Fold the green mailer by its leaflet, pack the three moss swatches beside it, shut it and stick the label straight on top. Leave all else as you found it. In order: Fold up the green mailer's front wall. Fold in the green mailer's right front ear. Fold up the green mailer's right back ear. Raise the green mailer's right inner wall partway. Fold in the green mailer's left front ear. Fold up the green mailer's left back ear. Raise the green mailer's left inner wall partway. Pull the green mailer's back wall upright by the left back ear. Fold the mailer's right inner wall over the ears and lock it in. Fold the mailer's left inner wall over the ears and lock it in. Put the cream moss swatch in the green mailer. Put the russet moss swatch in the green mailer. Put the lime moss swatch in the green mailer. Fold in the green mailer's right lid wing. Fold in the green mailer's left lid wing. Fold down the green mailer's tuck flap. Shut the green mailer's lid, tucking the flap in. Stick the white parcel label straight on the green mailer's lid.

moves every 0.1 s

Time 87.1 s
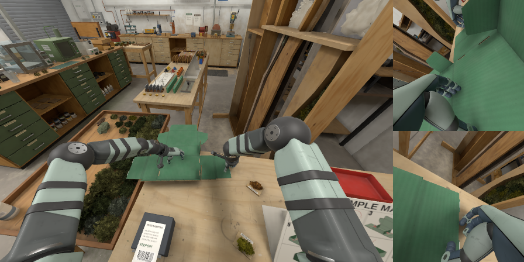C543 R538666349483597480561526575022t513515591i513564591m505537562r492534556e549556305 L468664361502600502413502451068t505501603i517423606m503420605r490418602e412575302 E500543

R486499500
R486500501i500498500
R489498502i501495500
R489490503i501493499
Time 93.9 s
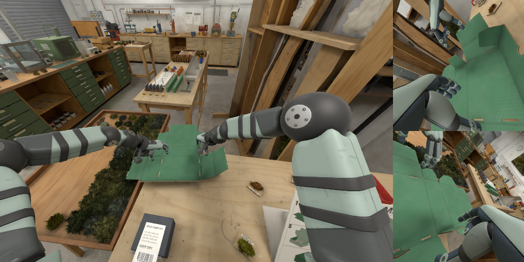C543 R499634357500600500444500583049t513497604i512581605m505537562r492534556e546536294 L449637349500600501418501442066t512500605i518422606m503421605r490421602e395555285 E500543

R457524500500470500500 L481493464511500496500
R457523500500470500500 L486503456515502495500
R457523499500471501500 L489509450515503494500e459532447
R470516499501479501500 L491513448515503494500
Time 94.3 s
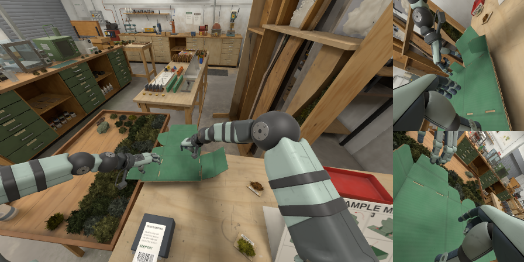C543 R481644357500600499415501552049t513497604i512581605m505537562r492534556e539550301 L443639331509597521418519447066t512500605i518422606m503421605r490421602e378562265 E500543

R488507498 L491514449515502494500
L496509463511502496500
L500503483
hold
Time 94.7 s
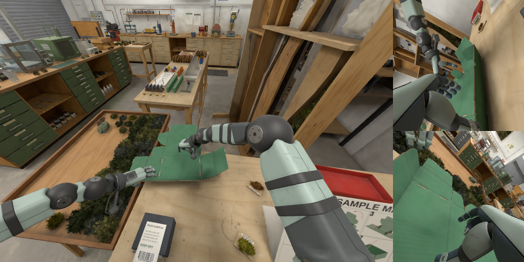C543 R480644358500600501413500549049t513497604i512581605m505537562r492534556e537553303 L441642321514593533418530452066t512500605i518422606m503421605r490421602e370577246 E500543

R502501502 L501501501
L500501500500500500500
hold
hold
